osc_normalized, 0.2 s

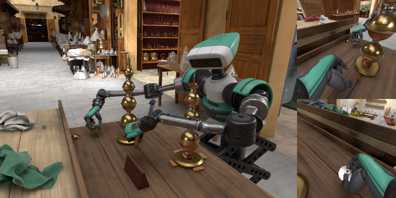R 724 -294 49, -13 43 -89, 94 34 2, 5, tips 18 33 106, 18 61 108, 6 45 63, -10 41 57, -22 41 51. L 586 -48 89, -29 -49 -82, -86 50 1, 21, tips 15 -21 125, 15 -72 125, 6 -43 74, -10 -40 66, -21 -39 60. Base. Camera 950 877 578, -41 -87 -29, -91 42 2

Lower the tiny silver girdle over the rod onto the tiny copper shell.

[-0.027, 0.071, 0.229, 0.000, -0.007, 0.049, 1.00, 0.005, 0.018, -0.005, 0.007, -0.020, -0.015, 0.000, 0.000, 0.000, -0.005, 0.015, -0.009, 0.000, 0.000, 0.000, 0.000, 0.000, 0.000, 0.000, 0.000, 0.000, 0.56, 0.000, 0.000, 0.000, 0.000, 0.000, 0.000, 0.000, 0.000, 0.000, 0.000, 0.000, 0.000, 0.000, 0.000, 0.000, 0.000, 0.000, 0.000]
